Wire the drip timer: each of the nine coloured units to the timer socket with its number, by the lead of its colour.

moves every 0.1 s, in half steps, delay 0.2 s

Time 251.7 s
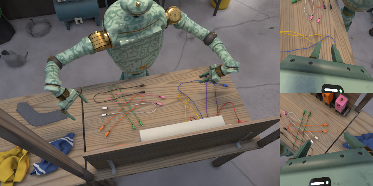C560 R417767372546585475452500412110e370754446 L598789441435574517528503596033e620755502

L532536570499558497500e517448504
L541546579498566496500e509476508
L550552583497572493500e505488513
L557554583496576492500e505492521
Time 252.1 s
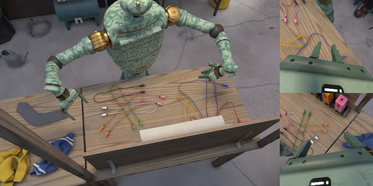C560 R417767372546585475452500412110e370754446 L604796455448575541565503576033e624743504

L563554574493576493500e502504528
L567556558490574493500
L562554540489570495500
L541548521492556497500
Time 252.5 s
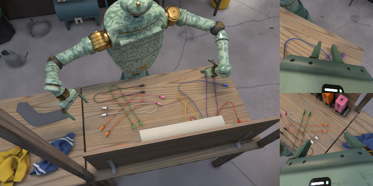C560 R417767372546585475452500412110e370754446 L617807472480579558595501531033e625744510

L519538508495536497500
L506524502497522498500
L502512501498510499500
L500504500500504500500
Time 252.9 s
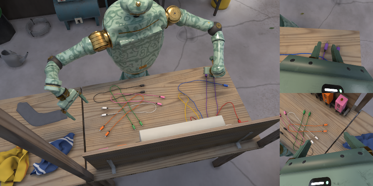C560 R417767372546585475452500412110e370754446 L624816476501582558600500497033e623749512

hold
hold
L500500500
hold
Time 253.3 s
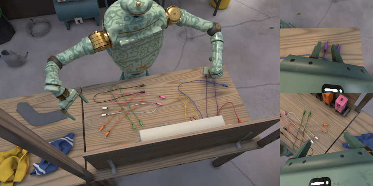C560 R417767372546585475452500412110e370754446 L625818476504582557600500492033e623750513

hold
L504528505498502499494
L507556507
L505556506500502500500
L502538501
L500522500
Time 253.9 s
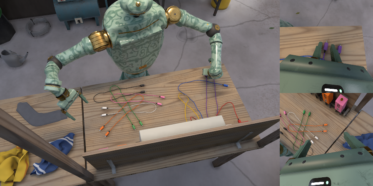C560 R417767372546585475452500412110e370754446 L626825477505582557600500491027e621755512

L499512502
hold
L500500500
L500500500500500500472
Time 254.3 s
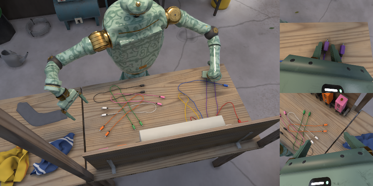C560 R417767372546585475452500412110e370754446 L626830477505582557600500491027e620757512

hold
hold
hold
hold
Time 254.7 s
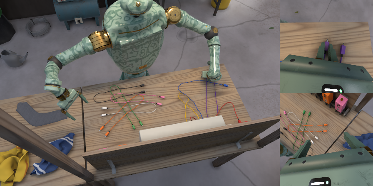C560 R417767372546585475452500412110e370754446 L626830477505582557600500491012e620757512

hold
L498478492
L496454481500496500500
L490426469500480500500
L480410462500462500500
L472406456499444502500
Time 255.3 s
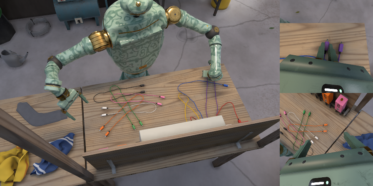C560 R417767372546585475452500412110e370754446 L625823474504582557600500493012e621755511

L461412454501432503500
L455424450501428503500
L449430441501426503500
L442440436501426503500
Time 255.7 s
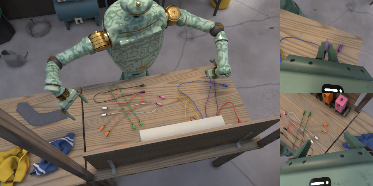C560 R417767372546585475452500412110e370754446 L617803463477583552591500541012e625742505

L438448431501426503500
L434458426501426503500
L430464421499426502500
L427470416499426502500
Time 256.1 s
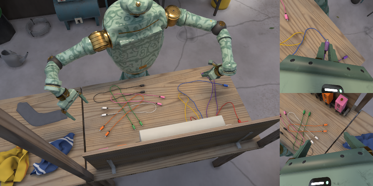C560 R417767372546585475452500412110e370754446 L604792448453582532557500582012e625737502

L425474415499426502500
L425476415499426502500
L424478412497426501500
L424482412497426501500
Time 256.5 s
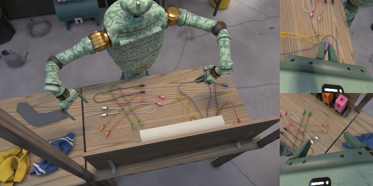C560 R417767372546585475452500412110e370754446 L590787433443582508513500599012e625737501

L423486414497426501500e496498478
L423488414497426501500e492494466
L423492414497426501500e486494449
L424498416499428502500
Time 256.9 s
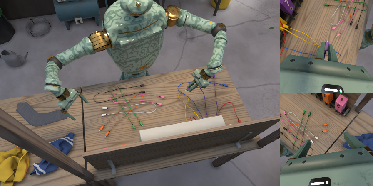C560 R417767372546585475452500412110e370754446 L572783412450582473453500588012e623737494

L425502418499428502500
L429512423497428501500
L433524428497426501500
L443544434497426501500
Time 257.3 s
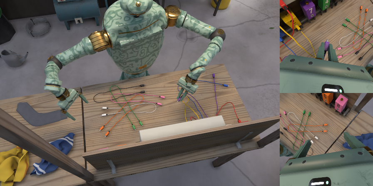C560 R417767372546585475452500412110e370754446 L557784394470583452414499551013e617736478

L455564438497428501500
L472574430497440501500
L487576423498452499500
L501572421498464499500
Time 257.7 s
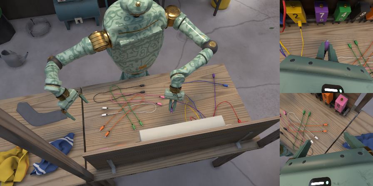C560 R417767372546585475452500412110e370754446 L548796380498582443400499503013e601743460

L507566422498474499500
L510550439498484499500
L508532460497492498500
L506518477498496499500
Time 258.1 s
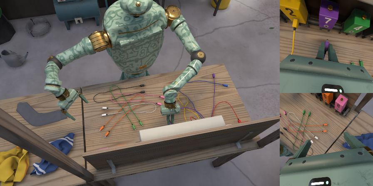C560 R417767372546585475452500412110e370754446 L548810364510582444402499482012e586751452

L503508488
L501504496
hold
L500500500
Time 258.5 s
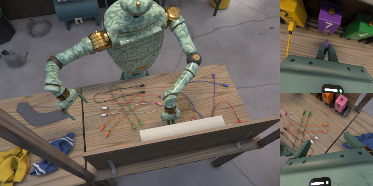C560 R417767372546585475452500412110e370754446 L549812361511582443402500480012e582752450

hold
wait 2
L507500493500498500500
L514500483
L515500479
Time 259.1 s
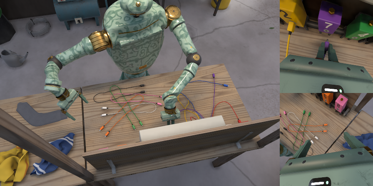C560 R417767372546585475452500412110e370754446 L550813360511582444402500480012e582752450

L513502477
L512504479
L505504482
L504502481
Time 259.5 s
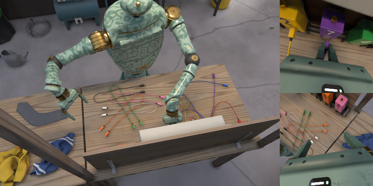C560 R417767372546585475452500412110e370754446 L553813355511582444402500480012e579752449

L505498479
L506498477
L508500474
L507500476
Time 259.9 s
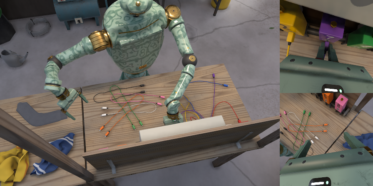C560 R417767372546585475452500412110e370754446 L553814353511583445402500480012e575752447

L506500485
L503500495
L502500504
L499500504
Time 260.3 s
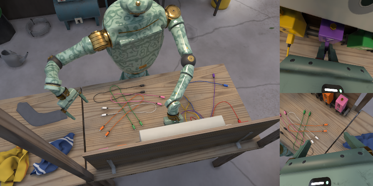C560 R417767372546585475452500412110e370754446 L553814352511583445402500480012e573751446

L499500504
Le499494497
hold
hold
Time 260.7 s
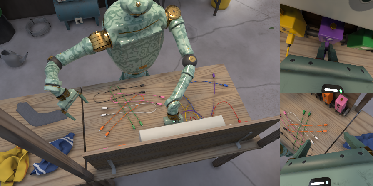C560 R417767372546585475452500412110e370754446 L553814352511582443402500480012e575751447

hold
L499498502500500500500
hold
hold
L501498503
L499498502
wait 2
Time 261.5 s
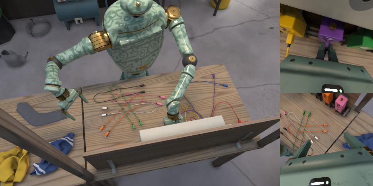C560 R417767372546585475452500412110e370754446 L553814352511582443402500480012e575751447

hold
L499498502500500500515
hold
hold
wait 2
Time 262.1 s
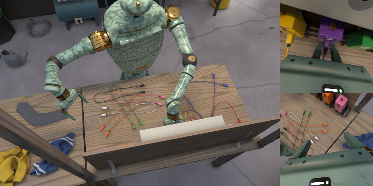C560 R417767372546585475452500412110e370754446 L553814352511582443402500480027e575751447

L500490510
L499474523
L496452538
L489436551
L486430563
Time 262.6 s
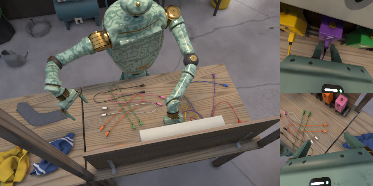C560 R417767372546585475452500412110e370754446 L553811354511582443402500480027e578750448

L485430575503498499506e553464522
L487430583503492499500e548460518
L492426586503484499500e540456515
L512432588503470499500e534454514
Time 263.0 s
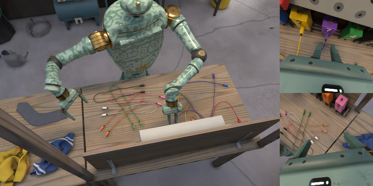C560 R417767372546585475452500412110e370754446 L550795369512582443402500479034e593742453

L536438592502454501500e532448517
L553462599502448501500e534450521
L561488602503446499500e534460525
L556510592503450499500
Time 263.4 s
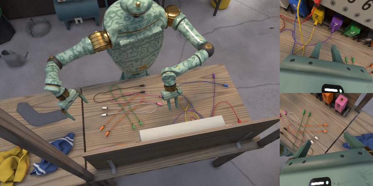C560 R417767372546585475452500412110e370754446 L554781388525582448410499455033e601732458

L544518571503456499500
L527518545503470499500
hold
hold
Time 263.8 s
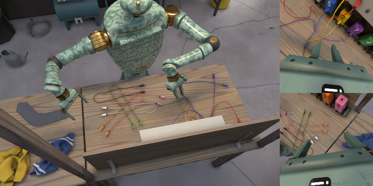C560 R417767372546585475452500412110e370754446 L564783405541582459429500429033e605728461

hold
L501500503
hold
B500500499
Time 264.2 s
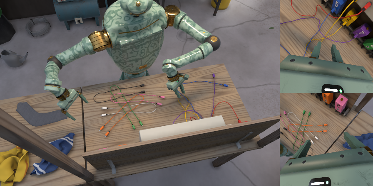C560 R417767372546585475452500412110e370754446 L565784406542582461432500427033e605728461

B500498491
B500494478
B500491463
B499488450
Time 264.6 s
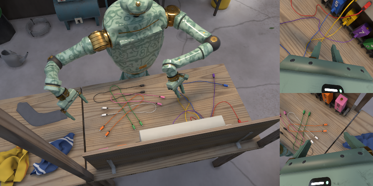C560 R415767373545585474450500413110e367754449 L563784405541582460430500428033e603728457

B499485439
L499498502 B499483432
B499482428
B499482427
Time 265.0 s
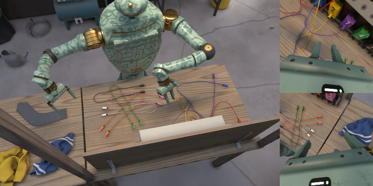C560 R390767384541585467437500422110e354754468 L541784392535582454420500440033e587728436

B499483431
B499484435
B499487445
B499490457
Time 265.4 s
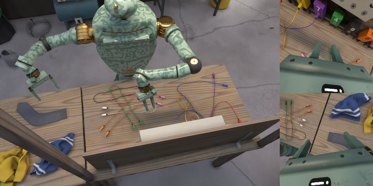C560 R360767405533585459422500437110e343754495 L509784381524582448409501458033e564728414

B500493470
B500496485
hold
hold
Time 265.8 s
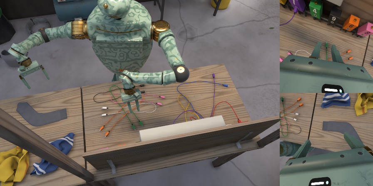C560 R345767419528585456416500446110e340754507 L491783378518582446405501469033e552728406

hold
hold
hold
L510524500500494500500
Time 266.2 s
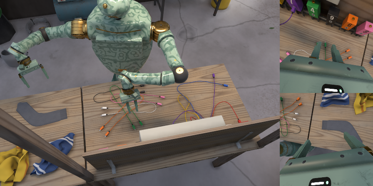C560 R345767419528585456415500447110e340754507 L491784378518582446405500469033e553728406

L523552499500486500500
L533578498500478500500
L537594499500474500500
L537600499499476502500
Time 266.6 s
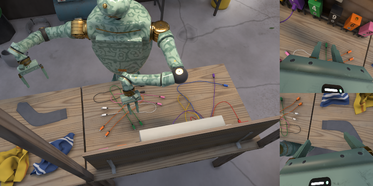C560 R345767419528585456415500447110e340754507 L494791377522582447407501463033e553733407

L534596499499478502500
L524574500500484500500
L512548501500490500500
L504528501
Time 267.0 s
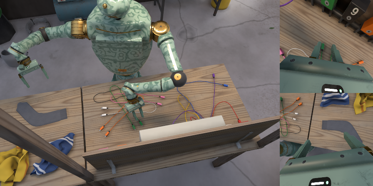C560 R345767419528585456415500447110e340754507 L502812377531582451415500447033e553745409

L502514501
L502504501
L502502501
hold
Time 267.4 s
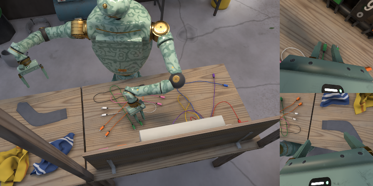C560 R345767419528585456415500447110e340754507 L503817377532582452417500445033e553747410

hold
hold
L499530502500500500494
L497560501
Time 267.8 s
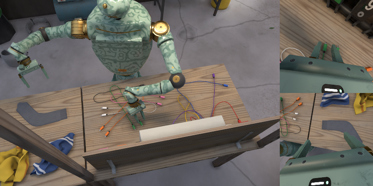C560 R345767419528585456415500447110e340754507 L503817377532582452417500445033e553747410

L499560502
L499540502
L499524502
L500512500
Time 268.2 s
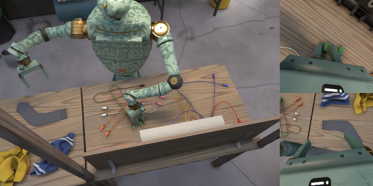C560 R345767419528585456415500447110e340754507 L503828377532582452417500445027e550754412

hold
hold
L502500501499500502472
hold
L500500500
